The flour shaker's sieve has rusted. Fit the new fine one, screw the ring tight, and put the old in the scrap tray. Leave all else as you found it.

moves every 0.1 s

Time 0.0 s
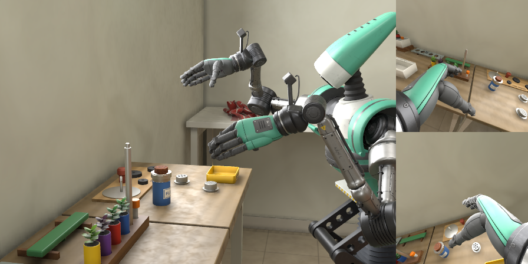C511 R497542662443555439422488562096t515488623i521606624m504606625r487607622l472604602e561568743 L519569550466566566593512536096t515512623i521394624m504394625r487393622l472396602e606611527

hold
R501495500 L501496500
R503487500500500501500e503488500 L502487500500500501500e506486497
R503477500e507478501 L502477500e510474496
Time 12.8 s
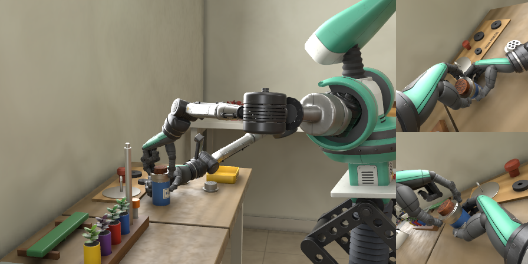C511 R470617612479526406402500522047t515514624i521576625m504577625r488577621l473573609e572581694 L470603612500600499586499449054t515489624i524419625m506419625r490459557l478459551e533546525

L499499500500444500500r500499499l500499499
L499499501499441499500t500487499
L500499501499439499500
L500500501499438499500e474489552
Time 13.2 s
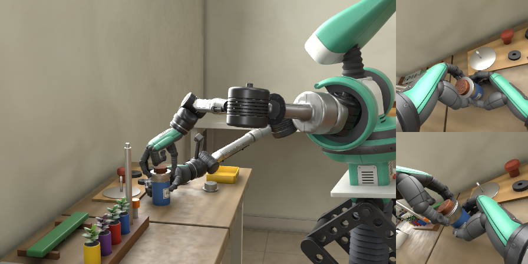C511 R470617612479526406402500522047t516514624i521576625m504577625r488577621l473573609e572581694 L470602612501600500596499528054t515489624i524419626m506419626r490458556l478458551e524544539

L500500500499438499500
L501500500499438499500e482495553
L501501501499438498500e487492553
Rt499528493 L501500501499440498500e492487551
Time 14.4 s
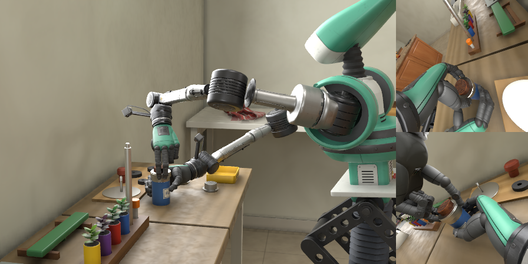C511 R470617612479526406402500522047t515515624i522576625m504577625r488577622l473573609e572580693 L470602612501600500483500598055t515490624i524419625m506419626r490457555l478458550e515538572

L499500500500504500500t500501500i500499500m500499500
L499500500500515500500t500502500i500498500m500498500
L500499500500528500500t500502500i500497500m500498500e503489485
L500499500501541501500t500505500i500495500m500494500r500501502l500501501
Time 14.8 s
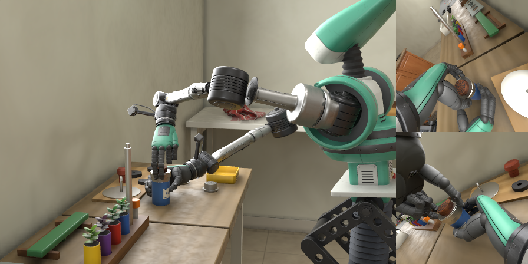C511 R470617612479526406402500522047t515514624i522576625m504577625r488577622l473573609e572580693 L469602612501600500510500599061t515492624i524416625m506416626r490457556l478458550e516537569

L500499500501550501500t500503500l501503503
L500499500500555501500m500497500r500501505l500501504e510491460
L500499500500556500500r500501504l500501503
L501500500500556500500r500501507l500500506
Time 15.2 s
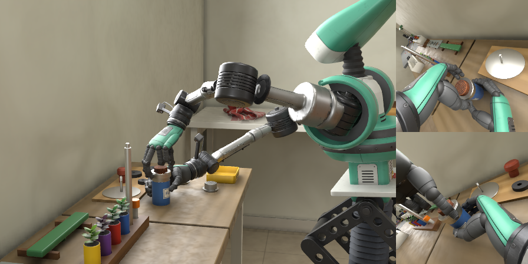C511 R470617612479526406402500522047t515514624i522576625m504577625r488577622l473573609e572580693 L469602612501600500577500564067t515495624i524413625m506412626r490459561l478460555e520533554

L500501499501556500500r500501505
L500499499501556501500r500501504l501500504
L500499499501556501500
L500499499501555501500
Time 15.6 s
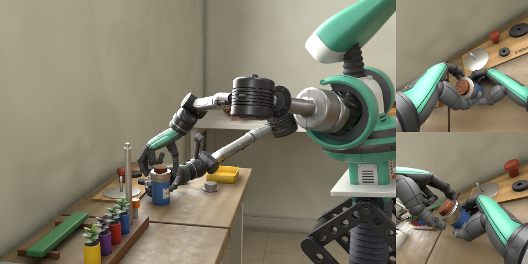C511 R470617612479526406402500522047t515514624i522576625m504577625r488577622l473573609e572580693 L470602612500600499599500489067t515495624i524413625m506412626r490460565l479461559e527539534

L499500499501553500500
L498500499501549500500
L498499499501545500500
L498499499501543500500
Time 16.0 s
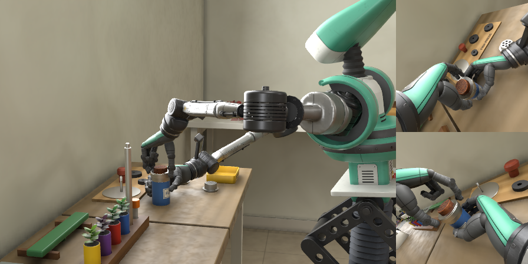C511 R470617612479526406402500522047t515514624i522576625m504577625r488577622l473573609e572580693 L470602612500600499569499428067t515495624i524413625m506412626r490460566l479461559e533544525

L498500499501543500500
L499500499501543500500
L499500499500546500500e486510516
L500501499500550500500
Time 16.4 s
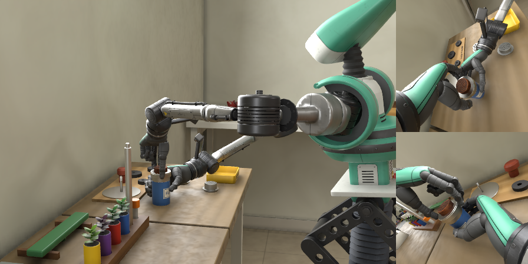C511 R470617612479526406402500522047t515515624i522576625m504577625r488577622l473573609e572580693 L470602612500600499513499401067t515495624i524413625m506412626r490460566l479461559e530547528

L500502500501554500500
L500499501501556500500e474502542
L501500501500557500500
L501501501500557500500e477499556
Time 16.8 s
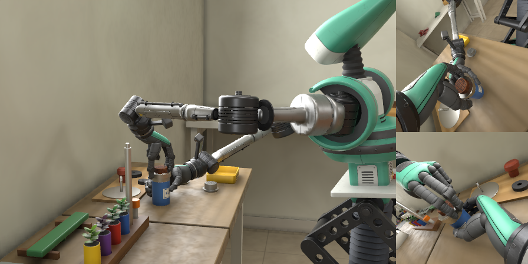C511 R470617612479526406402500522047t515514624i522576625m504577625r488577622l473573609e572581694 L470602612500600500439500421067t515495624i524413625m506412626r490460566l479461559e520549544

L500501501500557500500
L500500500500556501500e485497560
L501501500499551501500
L500500499499542501500
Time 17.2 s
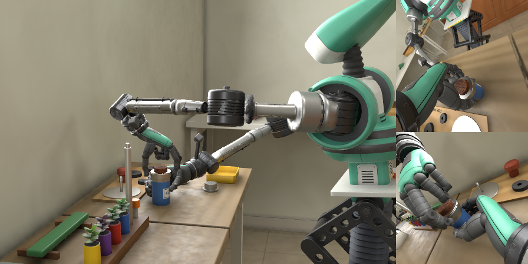C511 R470617612479526406402500522047t515514624i522576625m504577625r488577622l473573609e572580693 L470602613500600502401500484067t515495624i524413625m506412626r490460566l479461559e514549567

L500500499498528500500
L500500499498513500500
hold
L499500499499500501500
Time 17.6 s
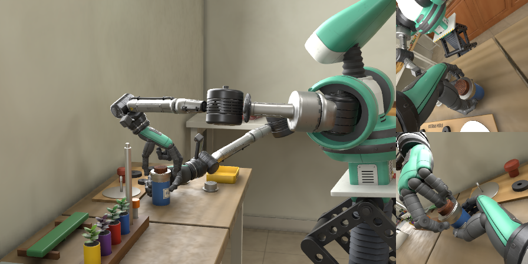C511 R470617612479526406402500522047t515514624i522576625m504577625r488577622l473573609e572580693 L470602612501600501400501502067t515495624i524413625m506412626r490460566l479461559e514549573

Li500501500
Lt500495500i500505500m500505500
L500500500499499501500
Rt501530494i498484497m501489498r499496499 L500500500499498501500t500495500i500505500m501505500
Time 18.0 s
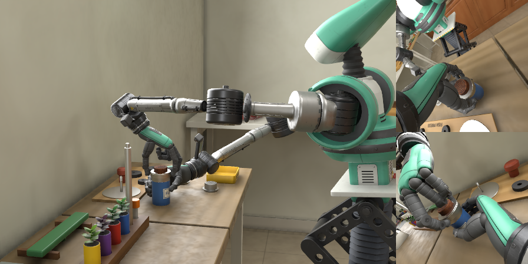C511 R470617612479526406402500522047t515514624i522576625m504577625r488577622l473573609e572580693 L470602612499600500400499501059t515491624i524417625m506416626r490460566l479461559e514549573

Lt500496500i500504500m501504500
L500500500500490500500t500499500i500501500m500501500
L500500500500478500500t501485499i499507500m500507499r500499499l500500499
Rt501529494 L499499499500464500500t502471495i499513498m499514496r500500497l500500497e503498469
